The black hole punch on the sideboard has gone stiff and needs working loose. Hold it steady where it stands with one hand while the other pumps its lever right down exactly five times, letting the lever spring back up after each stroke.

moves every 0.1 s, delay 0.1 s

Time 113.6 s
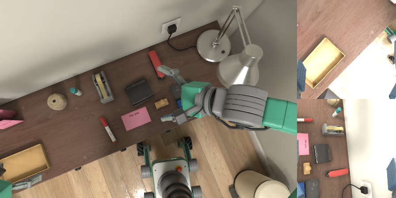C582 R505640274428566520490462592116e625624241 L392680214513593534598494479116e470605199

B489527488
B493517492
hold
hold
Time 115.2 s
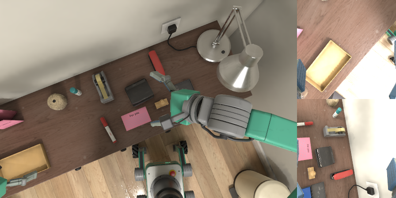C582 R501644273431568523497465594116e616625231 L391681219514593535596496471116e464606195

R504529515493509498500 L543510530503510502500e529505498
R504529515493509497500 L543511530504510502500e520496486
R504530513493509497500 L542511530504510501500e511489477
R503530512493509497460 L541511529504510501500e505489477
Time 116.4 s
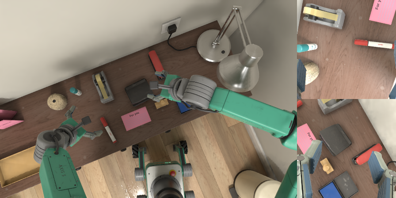C582 R503685290449583523532494594061e607633238 L442701259521590538574510434116e474602185

R502532506493509497460 L537524527504510501500
R502533506493509498469 L537526527504510501500
R502533506493509498500 L536528527504510501500
R502533504493509497500 L534530525504510502500
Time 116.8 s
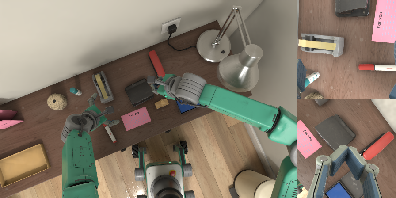C582 R503699293455587521545501589000e602637241 L457713271525589538563515424116e471605193

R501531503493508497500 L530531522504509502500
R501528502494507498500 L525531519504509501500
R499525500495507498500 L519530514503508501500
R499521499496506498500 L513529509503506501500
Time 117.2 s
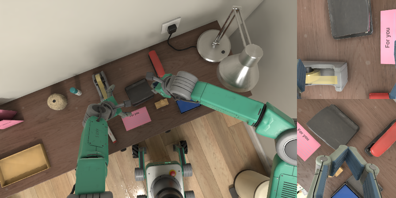C582 R504713294461590517555508583000e597643244 L469727281528588538551520417116e469613205

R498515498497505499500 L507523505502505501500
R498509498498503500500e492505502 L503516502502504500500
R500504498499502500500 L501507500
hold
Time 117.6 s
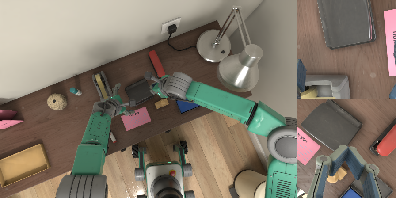C582 R503719294463592515560511579000e594645245 L472736283530588538545522414116e464619212

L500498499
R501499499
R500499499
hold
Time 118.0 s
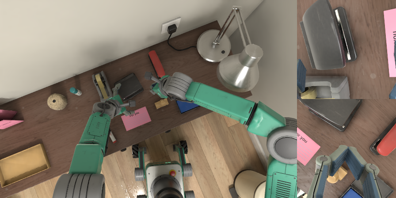C582 R503719294463592515560511579000e593645245 L472736283530587539545523414116e462620213

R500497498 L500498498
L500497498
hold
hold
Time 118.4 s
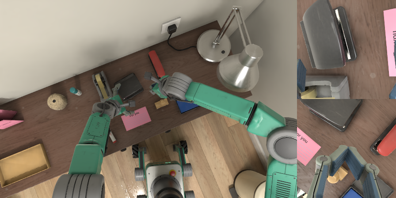C582 R503719294464592515560511579000e593645245 L472736283530587539545523414116e462619212

hold
R489502501499498501500 L495503504500498502500
R477506504498497502500 L488508509499496503500
R468512507498497502500 L484513514499494504500
R466514509498496503500 L483517515499494504500
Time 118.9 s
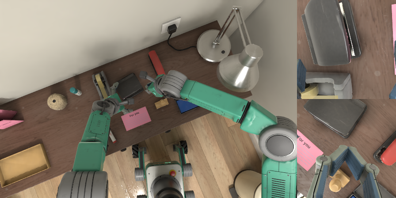C582 R496721295462592512558513580000e589648246 L468738286526589539548523415116e463621214

R468516507499496503500 L488518513
R475517505500498502500 L494517511
R484514502500499501500 L499513507
R493510501 L502508503
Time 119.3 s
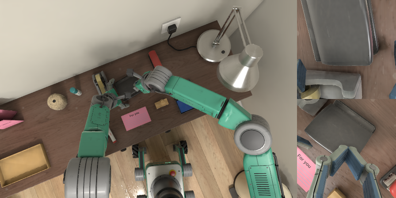C582 R484729298459591509554517583000e577660248 L464747292522590539551524417116e464628220

R499505499 L503503500
hold
R502498499
hold
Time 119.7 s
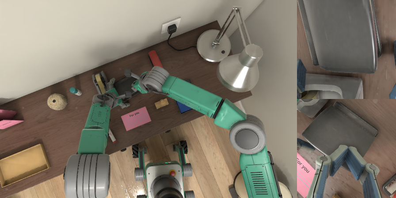C582 R482731298459591508554517583000e575663248 L464748292522589539551524417116e463631222

hold
hold
R502498499
R503498499
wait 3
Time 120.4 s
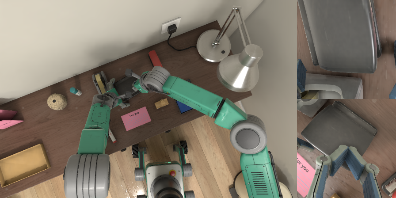C582 R483731299459591509554517583000e575663248 L464748292522589539551524417116e463631222

L500498499500499500460
L500498499500499500460
L501499499500500501460
L501499498500500501460
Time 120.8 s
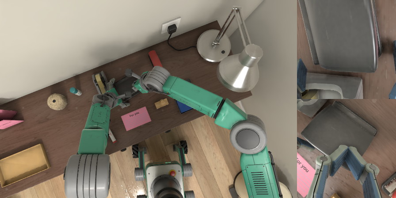C582 R483731299459591509554517583000e575663248 L464748292521589539552524418107e463630222

L501499498500500500473
hold
hold
hold
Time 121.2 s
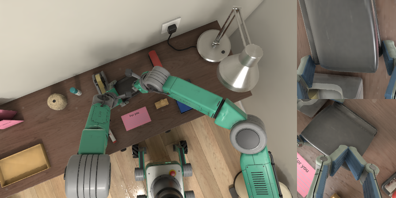C582 R483731299459591509554517583000e575663248 L464748292521589539552524418095e464630222

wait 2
R502508497
R503518495
R504520494
R504516495
R503515497
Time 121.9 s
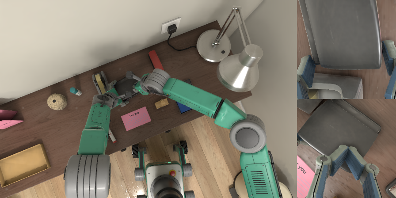C582 R483736297458590509554517583000e576665249 L464748292521589539552524418095e463631222

R502514498
hold
R501510500
hold
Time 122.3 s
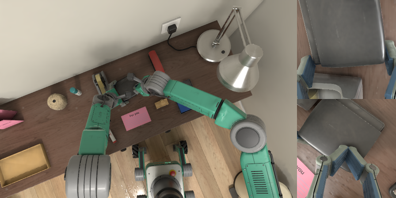C582 R484739297458590509554517583000e576666249 L464748292521589539552524418095e464631222

hold
R500500501
R499491503
R498482504
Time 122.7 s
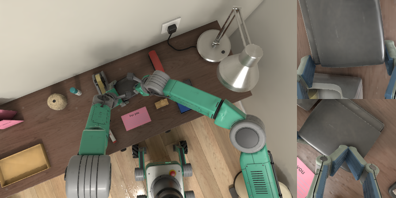C582 R484737297458591509554517583000e576666249 L464748292521589539552524418095e464631222

R499481503
R500486501
R501494499
R502507497
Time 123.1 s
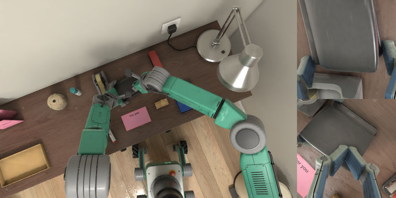C582 R483732298459591509554517583000e575664248 L464748292521589539552524418095e463630222

R503517496e499507501
R503519495
R503517496
R503516497
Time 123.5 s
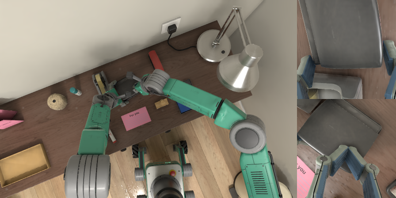C582 R484737297458590509554517583000e576665249 L464748292521590539552524418095e463630222

R502514499
hold
R501509500
R500501501
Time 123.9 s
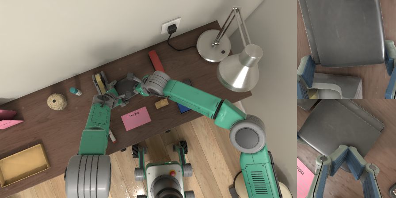C582 R484739297458590509554517583000e576666249 L464748292521589539552524418095e464631222

R499491502
R499482504
R499481503
R500486501
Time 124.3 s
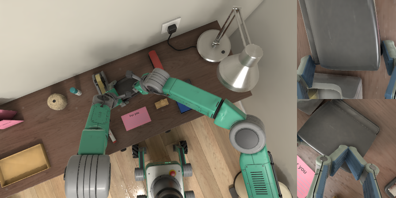C582 R483734298459591509554517583000e575664248 L464748292521589539552524418095e463631222

R501494499
R502507497
R503516496
R504519495
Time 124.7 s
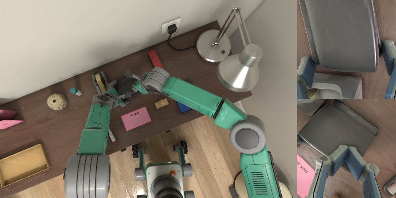C582 R483734298459591508554517583000e575664248 L464748292521590539552524418095e463630222

R504517496
R503516498
R502514499
R501511500
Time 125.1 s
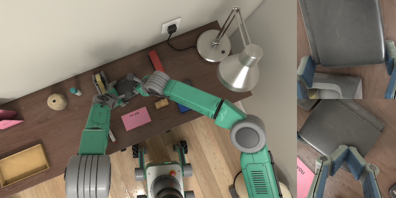C582 R484739297458590509554517583000e576666249 L464748292521590539552524418095e464631222

R501509500
R500501502
R499491503
R499482504
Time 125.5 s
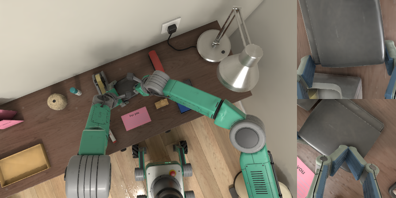C582 R484737297459591509554517583000e576666249 L464748292521590539552524418095e464631222

R499481504
R500486501
R501494499
R502507497
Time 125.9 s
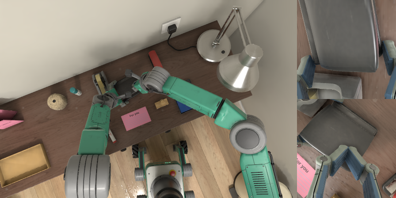C582 R483732298459591508554517583000e575664248 L464748292521590539552524418095e463630222

R503517496
R504519495
R504517496e500508501
R503516498e497509501
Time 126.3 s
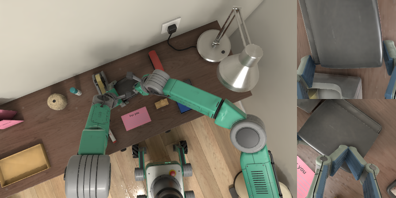C582 R484737297458590509554517583000e576665249 L464748292521590539552524418095e464630222

R502513499500500500500e497509501
R501511500
R501509500
R500501502
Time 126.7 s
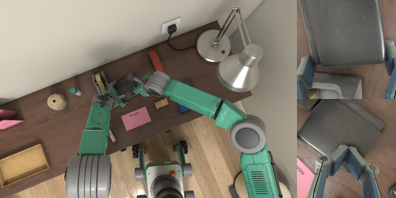C582 R484739297458590509554517583000e576666249 L464748292521590539552524418095e464631222

R499491503
R499482505
R499481504
R500486501
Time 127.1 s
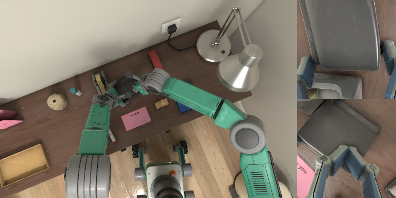C582 R483734298458590509554517583000e575665248 L464748292521590539552524418095e464631222

R501494499
R502507497
R503517496
R504519495
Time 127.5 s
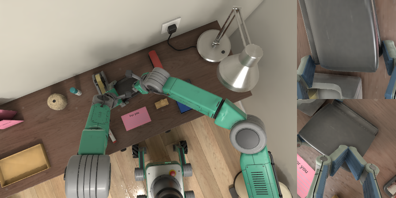C582 R483734298458590509554517583000e575664248 L464748292521590539552524418095e464630222

R504517496
R503516498
R502514499
hold
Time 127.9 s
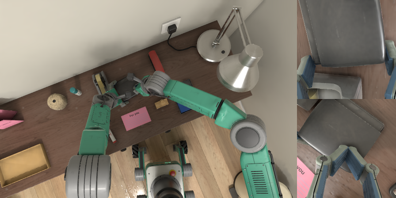C582 R484739297458590509554517583000e576666249 L464748292521590539552524418095e464631222

R501509500
R500501502
R500491503
R499482504
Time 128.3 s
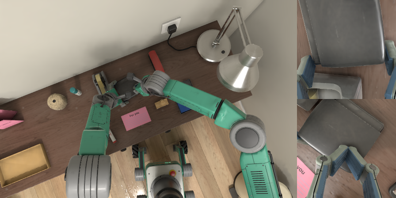C582 R484737297458590509554517583000e576666249 L464748292521590539552524418095e464631222

R499481504
R500486501
hold
hold
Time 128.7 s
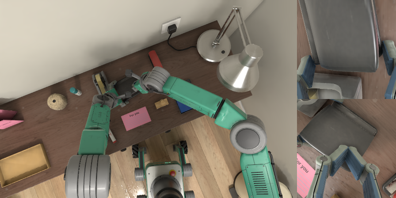C582 R483732298458590509554517583000e575664248 L464748292521590539552524418095e464630222

hold
R504488501 L501499500500500500521
R508478501
R513470501e509484498
R517468499e513482498
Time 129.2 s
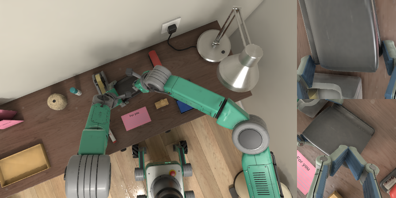C582 R484727299458590509554517583000e577661248 L464748292521590539552524418095e464630222

R520468496e517481498
R521469494 L501498499
R522470492 L501492498
R523471491500500500540 L501485498
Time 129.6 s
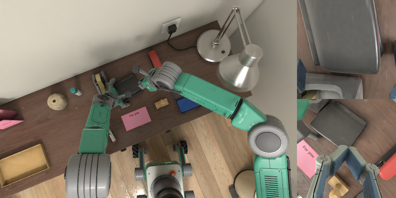C582 R492715298458590509554517583000e585652247 L464748292521590539552524418116e464630222

R523474490500500500540 L501471497
R520478490500499500540 L501459495e511480482
R516483491499499500540 L501452493e507475477
R512488493499500500540 L501454489e504476475
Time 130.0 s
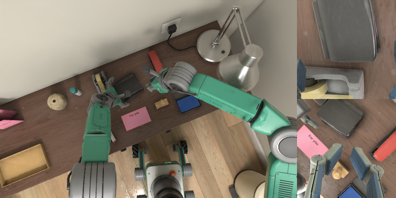C582 R501704295458590509553516583029e595644245 L464737291521590539552524418116e468624216

R507493496500500500540 L501456485e504476473
R502497499500500500540 L501459481
R500498499500500500533 L501467480
L502477482e502487482
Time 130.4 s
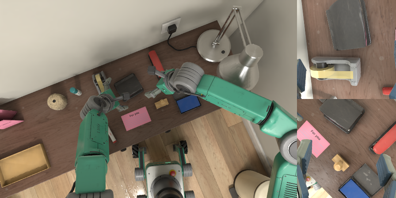C582 R504701294458590509553517583098e599642244 L465719286521589539552524418116e470612204

L501488489
L500495496
hold
hold
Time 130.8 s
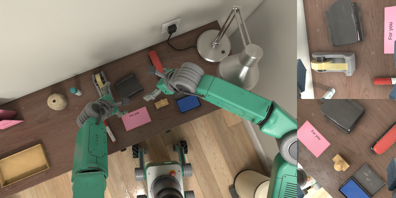C582 R504701294458590509553517583116e598642244 L465713281521590539552524418116e470608198

hold
hold
R500499499
hold
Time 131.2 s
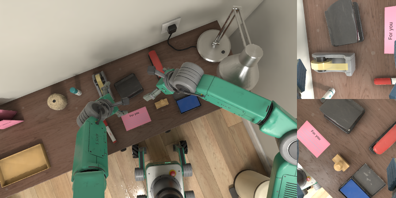C582 R504701294458590509553517583116e598642244 L465713281521590539552524418116e470608198

hold
hold
hold
hold
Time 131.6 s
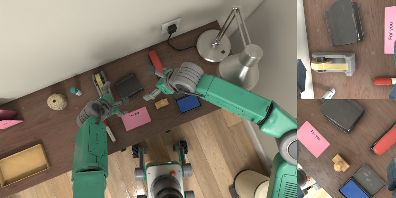C582 R504702294458590509553517583116e598643244 L465713281521590539552524418116e470608198

done
